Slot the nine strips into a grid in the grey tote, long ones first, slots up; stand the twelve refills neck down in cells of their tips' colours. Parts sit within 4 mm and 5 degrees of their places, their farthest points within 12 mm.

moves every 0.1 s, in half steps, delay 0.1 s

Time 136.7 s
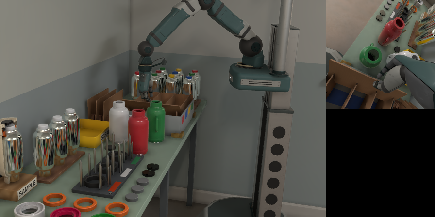C516 R490628745529582549453557433003t515533624i516561625m506543573e551510760

R505498530492548518500
R508500531490548519500
R508500533489548517500
R509502535487548518500
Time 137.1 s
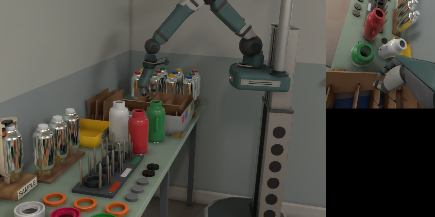C516 R491627750533589531425545452004t515533624i516561625m506543574e555504766

R508502533485548518500
R508502533485548518500
R509504531483548517500
R509510529483546517500
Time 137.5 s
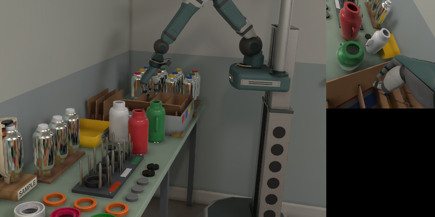C516 R493628757528596509407529480004t515533624i516561625m506543574e559500770

R507516525481546518500
R506522521479546518500
R508524521477544519500
R508524521477544517500
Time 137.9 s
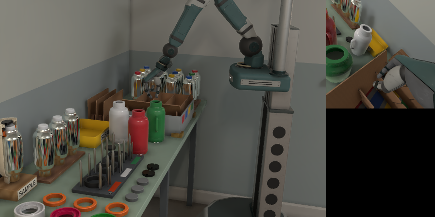C516 R494632761514598486402515511004t515533624i516561625m506543574e559500773

R509526518475542518500
R509530518477538517500
R508534516478534515500
R505542509485522510500
